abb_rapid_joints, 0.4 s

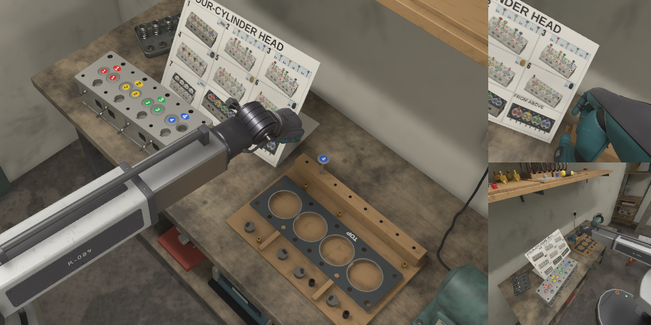R joints -10 87 151 13 -50 -2, 773 180 137, -2 20 -98, 98 18 1, 19, tips 17 21 105, 17 74 105, 7 36 86, -9 32 78, -18 32 70. Torso joints 708. Base. Camera 266 -555 1274, 29 51 -81, 87 -50 0
MoveAbsJ [-9.6,87.3,150.9,12.6,-49.9,-1.7], vmax, fine, tool0;
g_MoveTo 18.8;
Set_thumb [17.2,21.5,104.9];
Set_index [16.7,74.3,105.4];
Set_middle [6.6,36.2,86.5];
Set_ring [-8.5,31.5,78.2];
Set_little [-18.5,32.2,70.3];
Set_torso [707.8];
Set_base [0.0,0.0,0.0];

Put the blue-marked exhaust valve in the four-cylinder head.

MoveAbsJ [-2.4,87.0,202.8,17.9,-51.5,-10.4], vmax, fine, tool0;
g_MoveTo 18.3;
Set_thumb [17.2,21.4,105.0];
Set_index [16.5,74.3,105.4];
Set_middle [6.6,36.0,86.3];
Set_ring [-8.5,31.5,78.0];
Set_little [-18.0,32.1,70.3];
